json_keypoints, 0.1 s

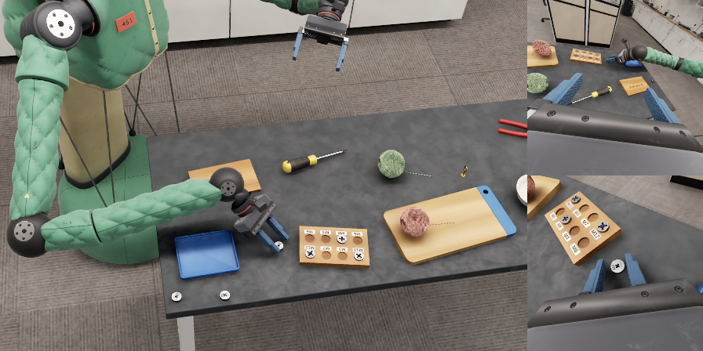R 847 -268 21, 78 5 -63, 7 -100 0, 35. L 677 141 259, 32 -88 -34, -93 -36 7, 110. Camera 1342 -1195 1611, -32 53 -78, 82 57 5
{"right": {"points": [753.9, -274.9, 95.8, 845.2, -240.8, 20.5, 849.1, -296.0, 20.7]}, "left": {"points": [638.3, 247.4, 300.4, 616.3, 117.7, 263.9, 737.0, 165.0, 254.5]}}

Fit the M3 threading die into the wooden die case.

{"right": {"points": [753.9, -274.2, 95.4, 846.5, -258.1, 20.0, 847.8, -278.0, 20.1]}, "left": {"points": [638.2, 247.3, 300.4, 616.2, 117.6, 263.9, 736.9, 165.0, 254.6]}}
